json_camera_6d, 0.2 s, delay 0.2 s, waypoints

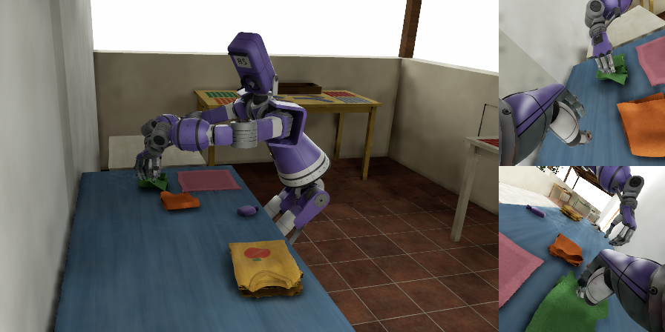R -405 37 1968, 1 99 16, 26 15 -95, 0, tips 15 44 121, 19 60 125, 4 58 124, -13 55 122. L -382 44 1721, -4 95 32, 74 24 -63, 30, tips 15 -24 124, 21 -69 126, 4 -70 126, -12 -70 122. Base. Camera 1560, 5 -94 -32
{"right": {"position": [-0.405, 0.037, 1.968], "rotation": [0.964, -0.050, 0.260, 0.265, 0.149, -0.953], "gripper": 0.000, "thumb": [0.015, 0.044, 0.121], "index": [0.019, 0.060, 0.125], "middle": [0.004, 0.058, 0.124], "ring": [-0.013, 0.055, 0.122]}, "left": {"position": [-0.382, 0.044, 1.721], "rotation": [0.676, -0.211, 0.706, 0.735, 0.244, -0.632], "gripper": 0.030, "thumb": [0.015, -0.024, 0.124], "index": [0.021, -0.069, 0.126], "middle": [0.004, -0.070, 0.126], "ring": [-0.012, -0.070, 0.122]}, "base": [0.000, 0.000, 0.000]}

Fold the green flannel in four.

{"right": {"position": [-0.402, 0.045, 1.961], "rotation": [0.964, -0.052, 0.260, 0.265, 0.168, -0.949], "gripper": 0.000, "thumb": [0.019, 0.064, 0.111], "index": [0.020, 0.042, 0.118], "middle": [0.004, 0.052, 0.122], "ring": [-0.013, 0.054, 0.122]}, "left": {"position": [-0.382, 0.044, 1.720], "rotation": [0.670, -0.207, 0.713, 0.741, 0.252, -0.623], "gripper": 0.030, "thumb": [0.015, -0.024, 0.124], "index": [0.021, -0.069, 0.126], "middle": [0.004, -0.070, 0.126], "ring": [-0.012, -0.070, 0.122]}, "base": [0.000, 0.000, 0.000]}
